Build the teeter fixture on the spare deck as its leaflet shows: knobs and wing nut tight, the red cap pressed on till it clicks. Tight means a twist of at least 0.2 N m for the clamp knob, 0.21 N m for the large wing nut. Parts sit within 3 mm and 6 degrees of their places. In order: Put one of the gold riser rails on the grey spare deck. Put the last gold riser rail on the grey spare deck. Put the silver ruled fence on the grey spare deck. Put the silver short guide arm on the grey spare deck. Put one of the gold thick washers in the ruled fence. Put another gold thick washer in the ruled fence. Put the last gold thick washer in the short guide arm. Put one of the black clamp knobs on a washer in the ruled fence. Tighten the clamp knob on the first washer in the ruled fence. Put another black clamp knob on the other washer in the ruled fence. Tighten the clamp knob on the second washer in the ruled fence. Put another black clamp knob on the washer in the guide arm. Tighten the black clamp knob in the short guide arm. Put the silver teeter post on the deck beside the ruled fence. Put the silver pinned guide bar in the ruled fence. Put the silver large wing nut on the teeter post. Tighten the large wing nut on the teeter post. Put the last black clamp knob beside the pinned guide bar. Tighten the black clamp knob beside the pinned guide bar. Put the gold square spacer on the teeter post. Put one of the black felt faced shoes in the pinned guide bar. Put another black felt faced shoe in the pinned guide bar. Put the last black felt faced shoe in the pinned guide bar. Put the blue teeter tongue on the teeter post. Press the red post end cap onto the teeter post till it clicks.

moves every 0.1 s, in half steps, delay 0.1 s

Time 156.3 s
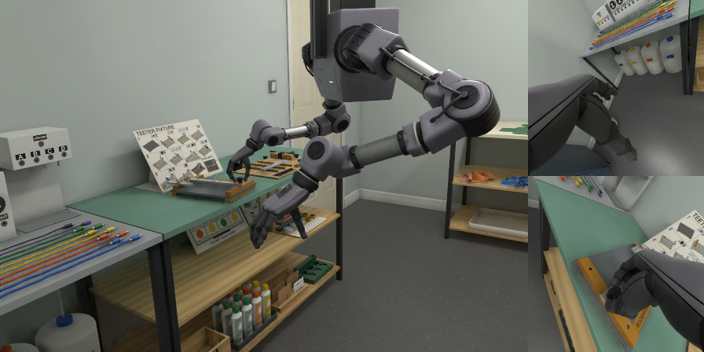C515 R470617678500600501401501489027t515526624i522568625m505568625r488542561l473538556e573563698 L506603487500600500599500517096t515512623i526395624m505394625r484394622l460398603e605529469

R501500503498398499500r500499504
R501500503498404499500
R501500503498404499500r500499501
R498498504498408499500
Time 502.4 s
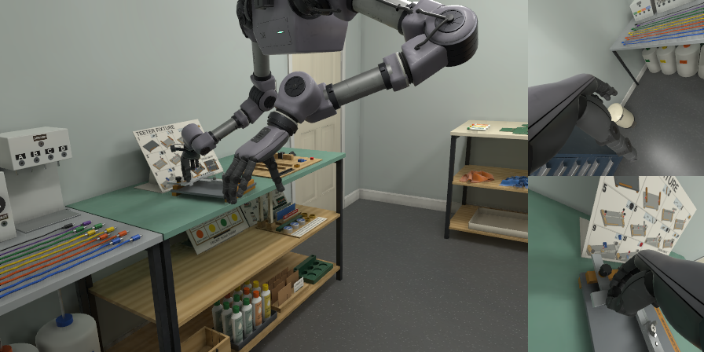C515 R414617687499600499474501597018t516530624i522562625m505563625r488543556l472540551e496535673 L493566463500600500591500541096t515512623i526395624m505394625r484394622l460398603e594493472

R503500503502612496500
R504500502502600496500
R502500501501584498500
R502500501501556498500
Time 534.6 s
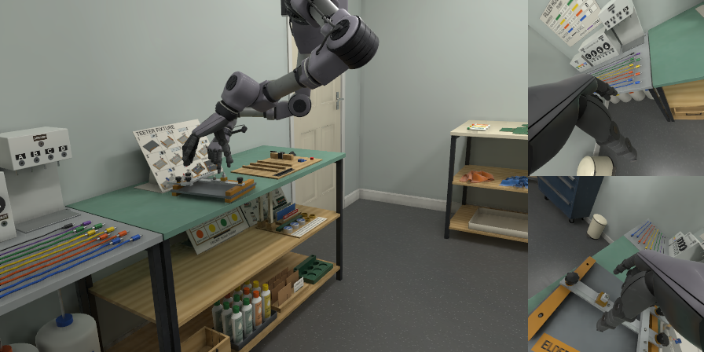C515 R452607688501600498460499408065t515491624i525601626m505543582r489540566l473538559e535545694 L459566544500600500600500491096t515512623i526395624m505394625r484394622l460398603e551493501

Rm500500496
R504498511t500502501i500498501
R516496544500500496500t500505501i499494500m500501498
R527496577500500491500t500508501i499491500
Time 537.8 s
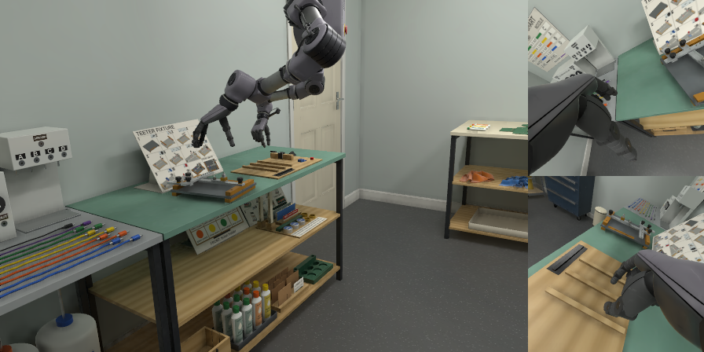C515 R499606807521597491446504416021t515521624i523571626m505543575r489540566l473538559e563530794 L456566611500600500597500477096t515512623i526395624m505394625r484394622l460398603e541493557

B497433475
B498437477
B499439478
B499446480
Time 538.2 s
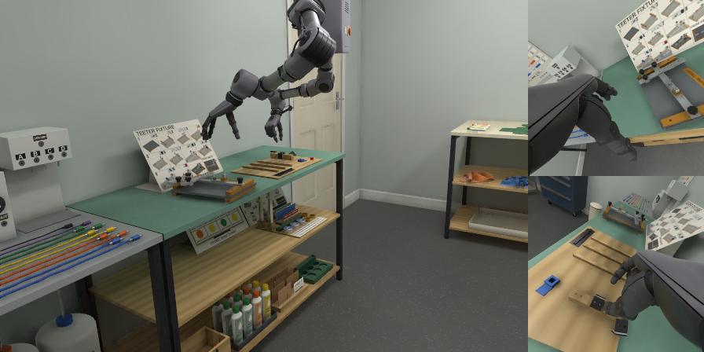C515 R516606839521597489440504420021t515521624i523571626m505543575r489540566l473538559e579530821 L459566647500600500595500470096t515512623i526395624m505394625r484394622l460398603e540493586

B499452482
B499460485
B499468489
B499477492
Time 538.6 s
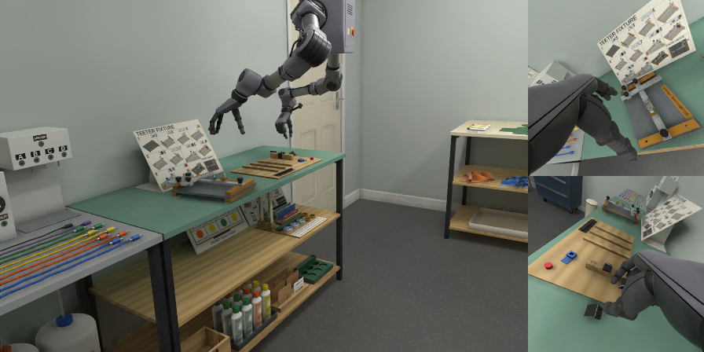C515 R530606862520597488435504424021t515521624i523571626m505543575r489540566l473538559e592530841 L463566673500600500594500465096t515512623i526395624m505394625r484394622l460398603e540493608

B500485495
hold
hold
hold
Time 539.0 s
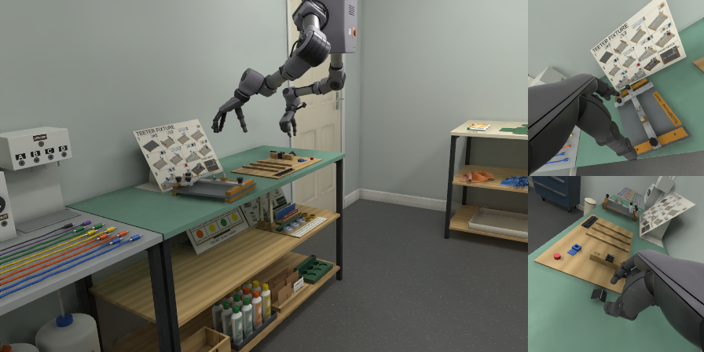C515 R535606869520597488434504425021t515521624i523571626m505543575r489540566l473538559e596530847 L464566682500600500593500463096t515512623i526395624m505394625r484394622l460398603e540493615

hold
hold
hold
R496532489
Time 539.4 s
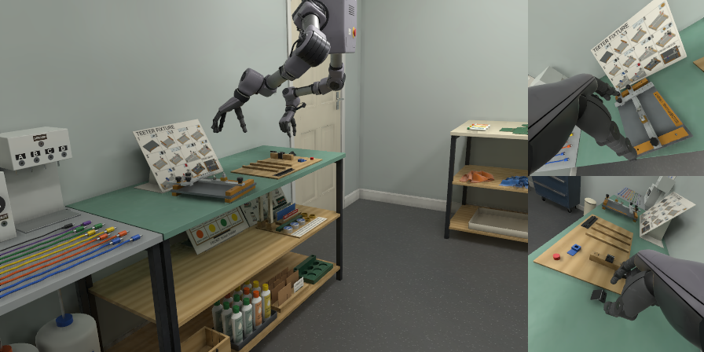C515 R534606869520597488434504425021t515521624i523571626m505543575r489540566l473538559e596530847 L464566681500600500593500464096t515512623i526395624m505394625r484394622l460398603e540493615

R490562478500498500500
R488576468498496499500
R490572474
R493562482
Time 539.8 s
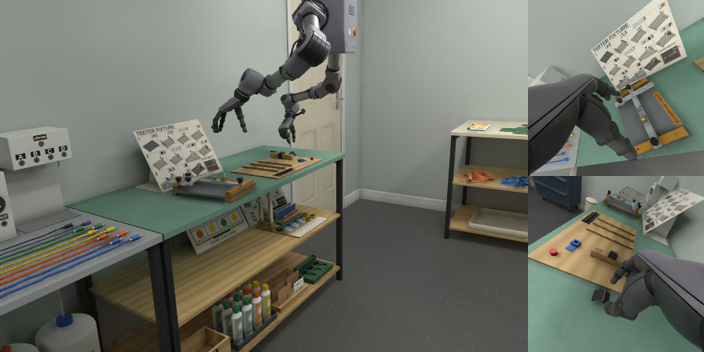C515 R533617865520597487435503424021t515521624i523571626m505543575r489540566l473538559e588534842 L464566681500600500593500464096t515512623i526395624m505394625r484394622l460398603e540493615

R494554489
R497538497
R498526499
R502514501
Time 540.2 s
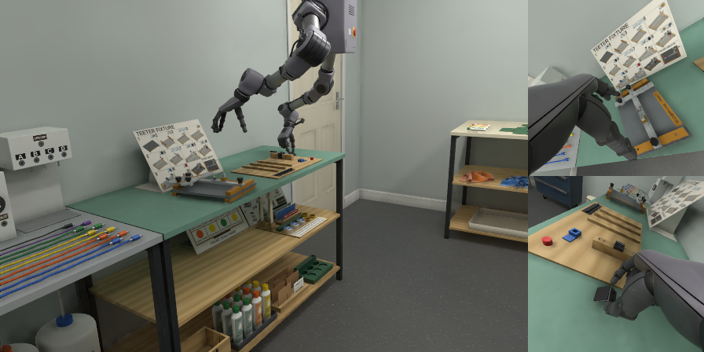C515 R532628862520597487436503424021t515521624i523571626m505543575r489540566l473538559e577535839 L464566681500600500593500464096t515512623i526395624m505394625r484394622l460398603e540493615

hold
hold
hold
Rt500503500i500497500
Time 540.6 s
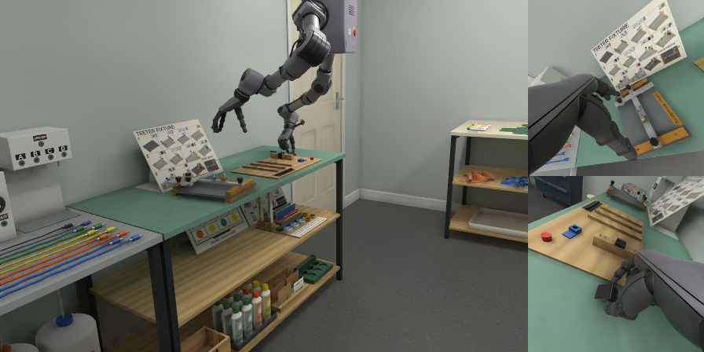C515 R532630862520597488436504424021t515521624i523571626m505543575r489540566l473538559e575535839 L464566681500600500593500464096t515512623i526395624m505394625r484394622l460398603e540493615

Rt500507500i499493500
Rt500510500i499490500
Rt500503499i500497499m500500499
Rt501507498i500494498m500500497r500500498l500500498
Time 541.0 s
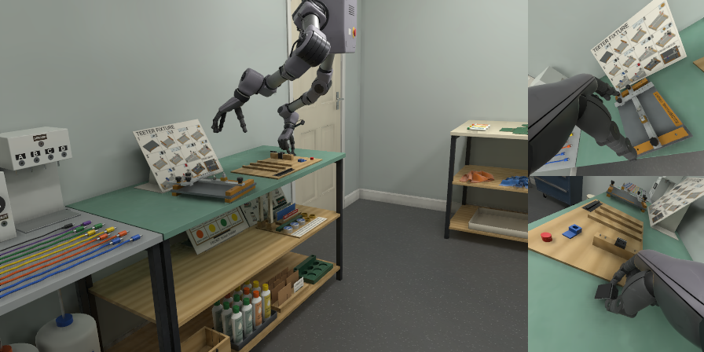C515 R532630862520597488436504424013t515527625i522566626m505543575r489540566l473538559e575535839 L464566681500600500593500464096t515512623i526395624m505394625r484394622l460398603e540493615

Rt501510497i499491497r500500497
R499482502m500500497l500500497
R497448501501500503500m500500497r500500497
R496424505507506510500m500500497r500500497l500500498
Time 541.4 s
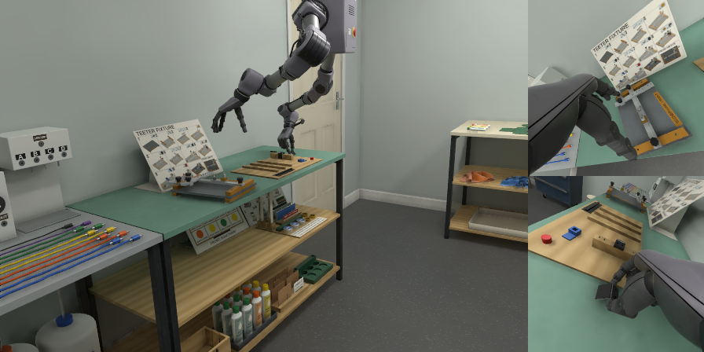C515 R531627862520597488436504424012t514528624i522565625m505544571r489540563l473538557e577535839 L464566681500600500593500464096t515512623i526395624m505394625r484394622l460398603e540493615

R489414506513516521500m500500497l500500498
R480410506519524530500m500500497r500500497l500500498
R476412505524528535500
R472428503530530537500t502509498m500500497r500501497l500501498
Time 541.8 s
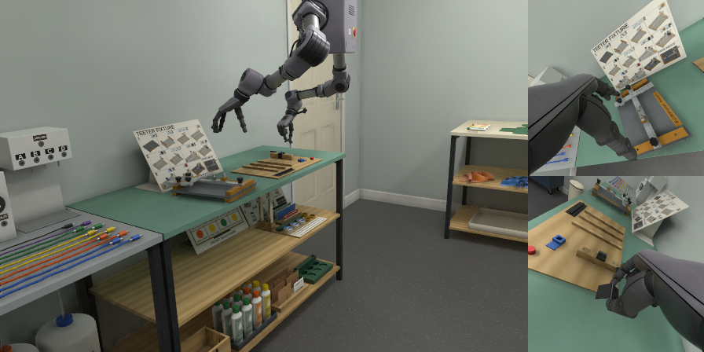C515 R528608864503600499426502433012t514528624i522565625m505544567r489540559l473538554e601533841 L464566681500600500593500463096t515512623i526395624m505394625r484394622l460398603e540493615

R470460504534532537500
R467482505536532538500m500500497r500501498l500501498
R472496505534528532500
R476500505531524524500
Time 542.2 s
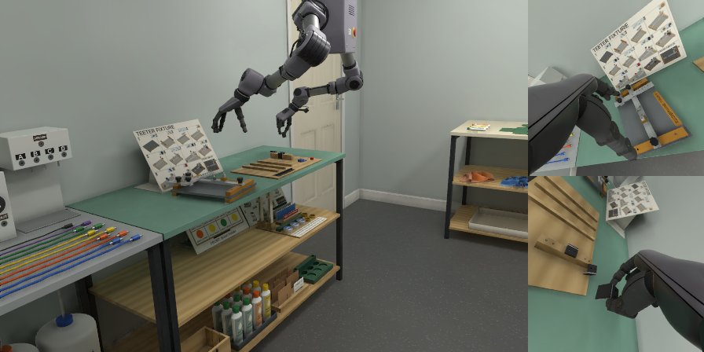C515 R520600866481595525413495451012t514528624i522565625m505544564r488542557l473539552e618530836 L464566681500600500593500464096t515512623i526395624m505394625r484394622l460398603e540493615

R479502504527520518500m500501499r500501499l500501499
R486502503520514513500
R495502502
R499502502
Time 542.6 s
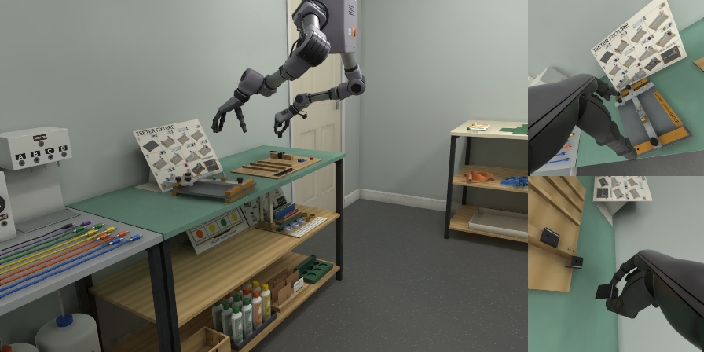C515 R516600867474587542408492461012t514528624i522565625m505544563r488542556l472540551e618535823 L464566681500600500593500464096t515512623i526395624m505394625r484394622l460398603e540493615

hold
hold
B500502501
B502508506
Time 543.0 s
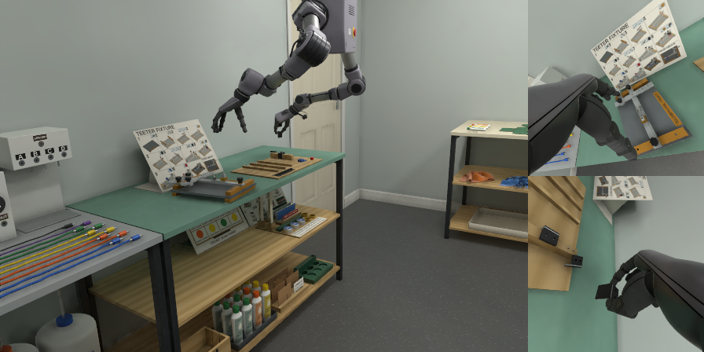C515 R516600868474586543408492461012t514528624i522565625m505545563r488543556l472540551e618536822 L464566681500600500593500464096t515512623i526395624m505394625r484394622l460398603e540493615

B503517514
B505528522
B506537528
B508545534
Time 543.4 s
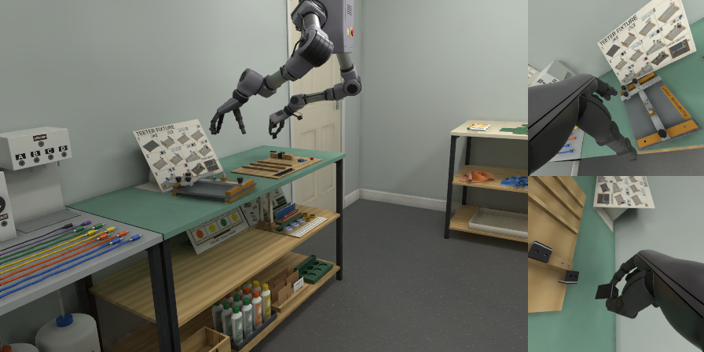C515 R506600857472586542410492456012t514528624i522565625m505545563r488543556l472540551e612536818 L463567669500600500595500468096t515512623i526395624m505394625r484394622l460398603e541493608

B508551540
B509556544
B509562548
B510565550
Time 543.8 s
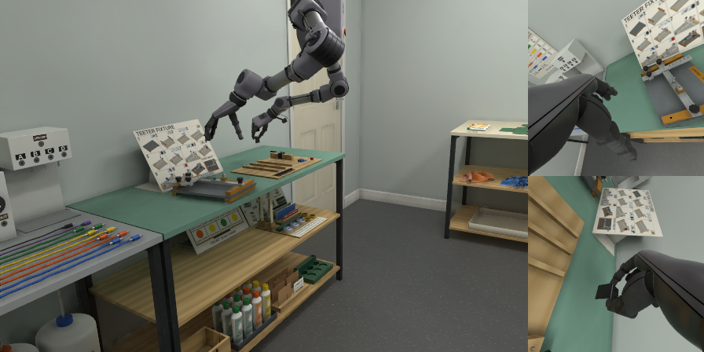C515 R481600827467586538417492445012t514528624i522565625m505545563r488543556l472540551e592536802 L461566635500600500598500480096t515512623i526395624m505394625r484394622l460398603e547493586

Rt503509498i499491497 B510567552
B510568553
B510567552
B509564550
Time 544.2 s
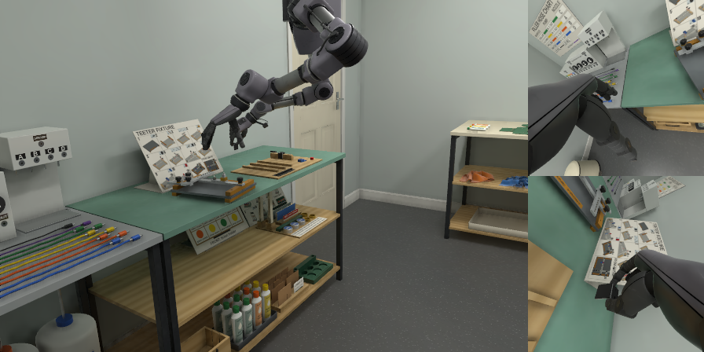C515 R454600785462586532426492433012t515527624i522565625m505545563r488543556l472540551e568536778 L466566592500600500600500496096t515512623i526395624m505394625r484394622l460398603e558493558

R501500503499500502500 B509561547
R502500501 B509555543
B508550539
B507542532
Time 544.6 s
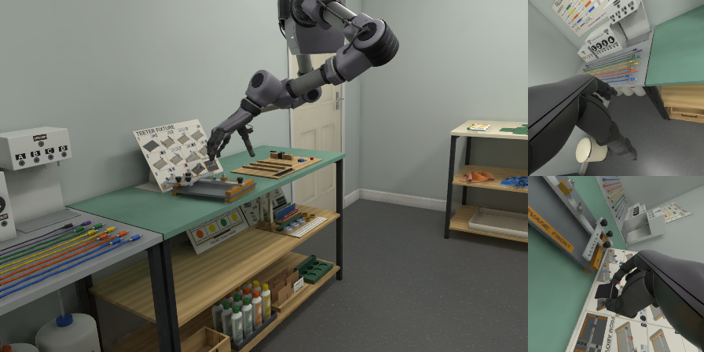C515 R437601745457586526436492423012t516527624i522565625m505545563r488543556l472540551e551536753 L475566555500600500600500510096t515512623i526395624m505394625r484394622l460398603e572493533

B506535527
B504525520
B502515513
B501506505
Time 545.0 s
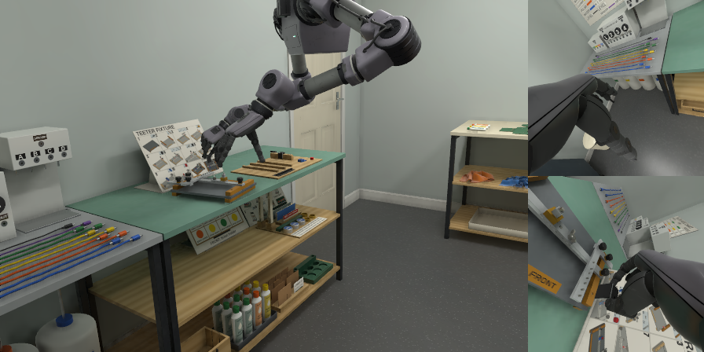C515 R431600723455586523442492419012t516527624i522565625m505545563r488543556l472540551e542536738 L482566537500600500599500517096t515512623i526395624m505394625r484394622l460398603e581493520

hold
hold
hold
hold
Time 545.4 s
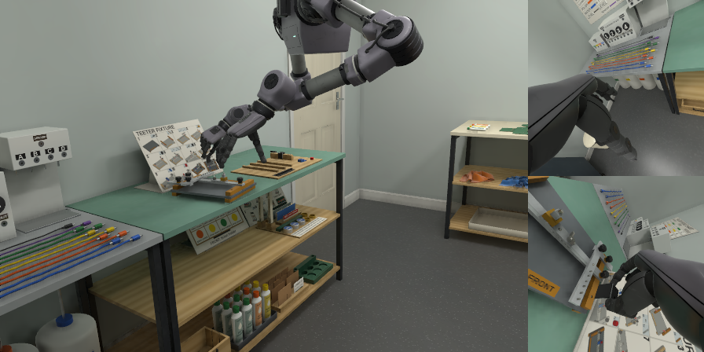C515 R430600723455586523442492419012t516527624i522565625m505545563r488543556l472540551e541536737 L483566536500600500598500517096t515512623i526395624m505394625r484394622l460398603e582493519

hold
R513526499
R525554498498500499500
R523560497
R509548500
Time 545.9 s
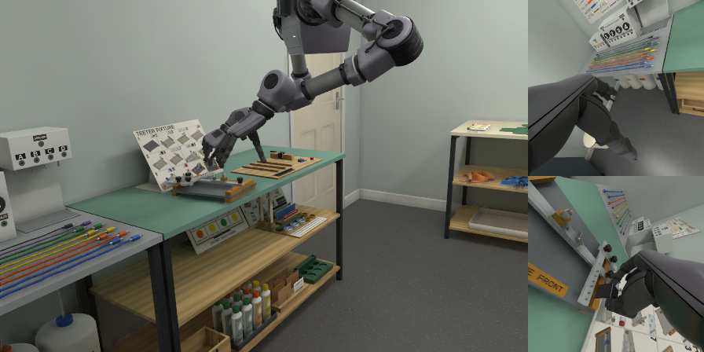C515 R433606722455587522442491419012t516527624i522565625m505545563r488543556l472540551e542536735 L483566536500600500598500517096t515512623i526395624m505394625r484394622l460398603e582493519

R502538501
R502528501501500498500
R500514500
Rt500509498
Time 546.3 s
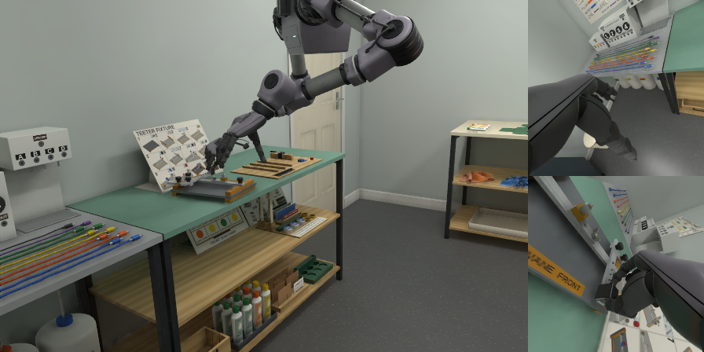C515 R434615722455587522442491419012t516527624i522565625m505545563r488543556l472540551e541538731 L483566536500600500598500517096t515512623i526395624m505394625r484394622l460398603e582493519

hold
hold
hold
hold
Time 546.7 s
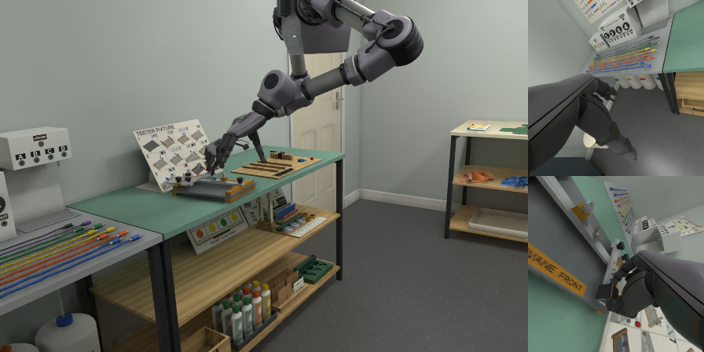C515 R434615722456587522442492419012t514528624i522565625m505545563r488543556l472540551e540538731 L483566536500600500598500517096t515512623i526395624m505394625r484394622l460398603e582493519

R501500503
hold
R501500503
Rt503509498
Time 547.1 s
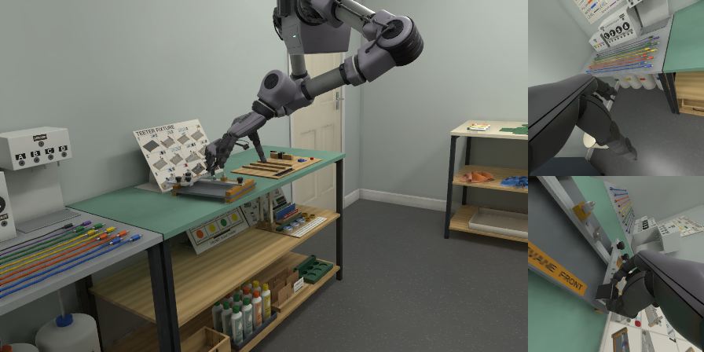C515 R435615722456587522442492419012t514528624i522565625m505545563r488543556l472540551e540538731 L483566536500600500598500517096t515512623i526395624m505394625r484394622l460398603e582493519

hold
R500500500500502500500
R498502499497506501500
R499504497495508502500
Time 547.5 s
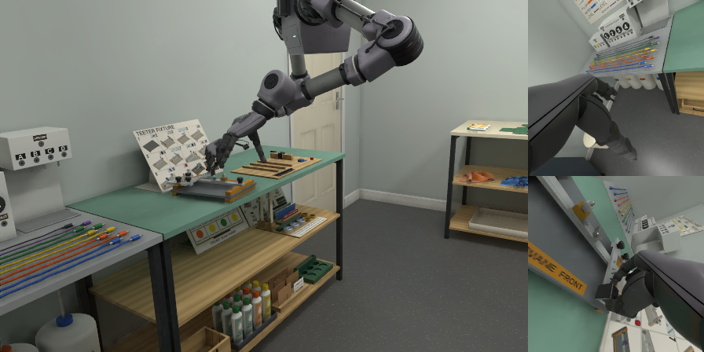C515 R435615722456587523441491419012t515527624i522565625m505545563r488543556l472540551e541538731 L483566536500600500598500517096t515512623i526395624m505394625r484394622l460398603e582493519

R501508498496506500500
R501510498
R500510500
R500512500
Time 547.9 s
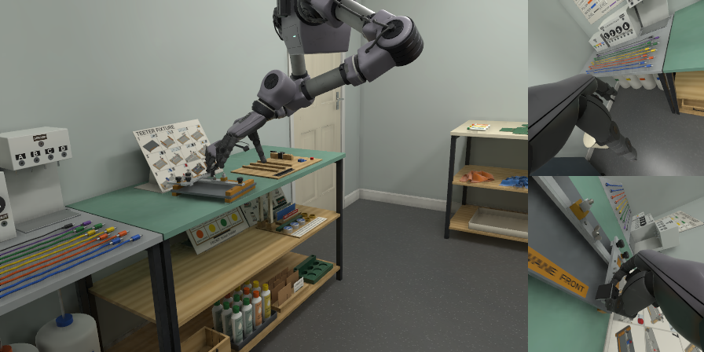C515 R434617722456587522439489422012t515527624i522564625m505545563r488543556l472540551e540539730 L483566536500600500598500517096t515512623i526395624m505394625r484394622l460398603e582493519

R500498500
Ri499494499
hold
hold
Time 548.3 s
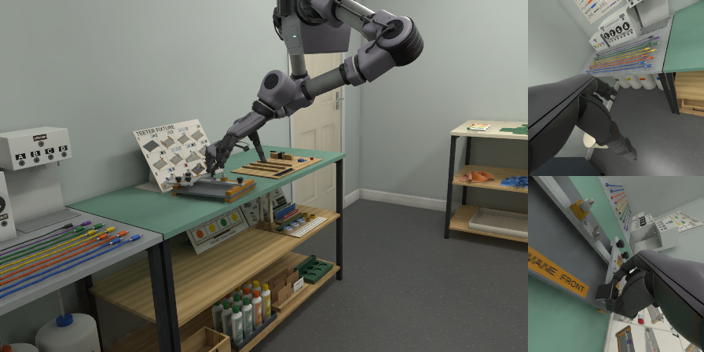C515 R435617722456587522439489422013t515527624i522565625m505545563r488543556l472540551e540539730 L483566536500600500598500517096t515512623i526395624m505394625r484394622l460398603e582493519

hold
hold
R499500502
hold
hold
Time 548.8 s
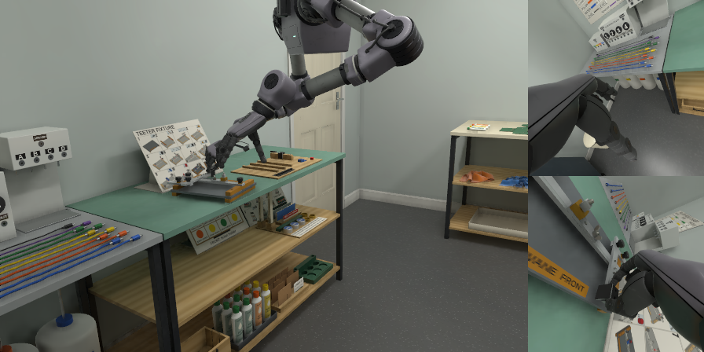C515 R435617722456587522439489422012t515527624i522565625m505545563r488543556l472540551e540539730 L483566536500600500598500517096t515512623i526395624m505394625r484394622l460398603e582493519

R498502499
hold
R501502498
hold
R503502499
hold
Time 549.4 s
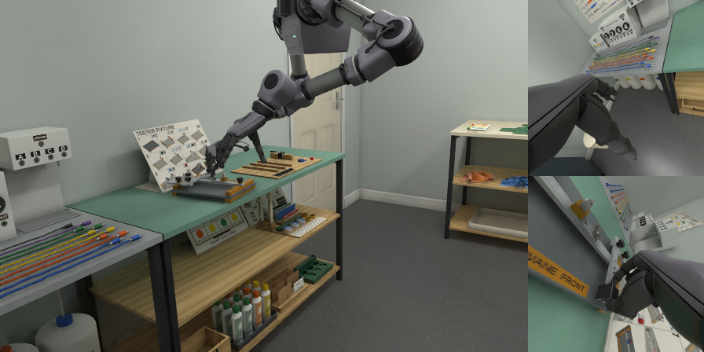C515 R435617722456587522439489422012t515527624i522565625m505545563r488543556l472540551e540539730 L483566536500600500598500517096t515512623i526395624m505394625r484394622l460398603e582493519

R502502501
R501502503
R499502502
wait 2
R500504500
R500508500
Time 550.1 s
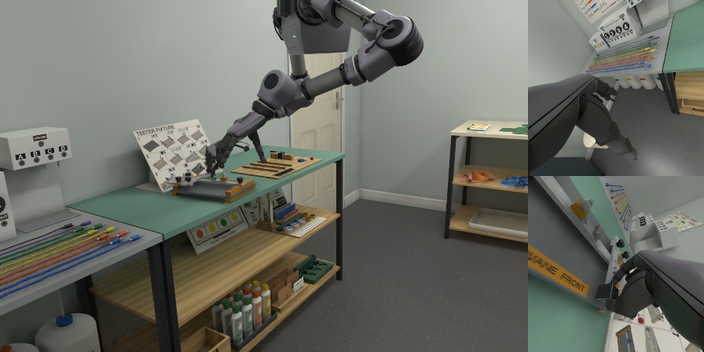C515 R435617722456587522439489422012t515527624i522565625m505545563r488543556l472540551e540538730 L483566536500600500598500517096t515512623i526395624m505394625r484394622l460398603e582493519

R500500500
hold
hold
hold
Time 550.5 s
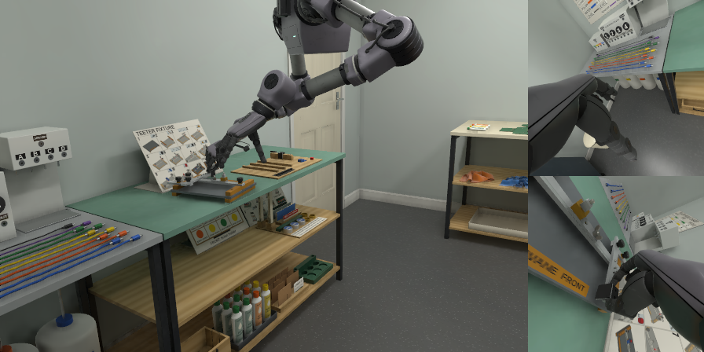C515 R435617722456587522439489422012t515527624i522565625m505545563r488543556l472540551e540538731 L483566536500600500598500517096t515512623i526395624m505394625r484394622l460398603e582493519

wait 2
Rt501507498i499493498
Rt501502500i500498500
Rt500499500i500501500
hold
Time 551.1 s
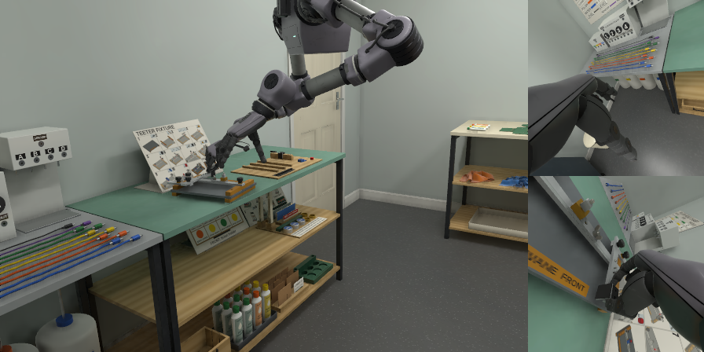C515 R435617722456587522439489422013t515527624i522565625m505545563r488543556l472540551e540539730 L483566536500600500598500517096t515512623i526395624m505394625r484394622l460398603e582493519

Rt500499500i500502500
Ri500502500
Rt500497500i500504500
Ri500505501
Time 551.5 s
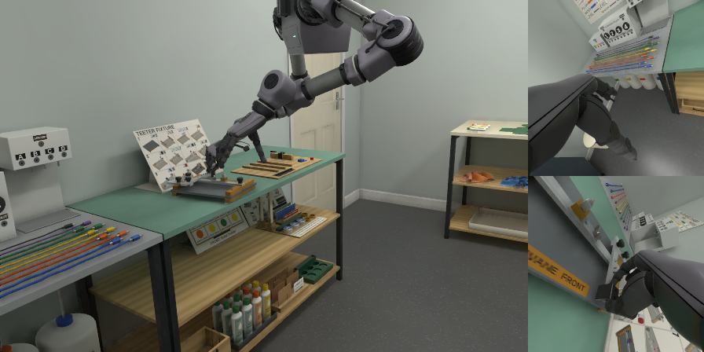C515 R435617722456587522439489422015t515525624i522566625m505545563r488543556l472540551e540539730 L483566536500600500598500517096t515512623i526395624m505394625r484394622l460398603e582493519

R498500499i500506501
Ri500506501
R498496499
R498476499i501506501
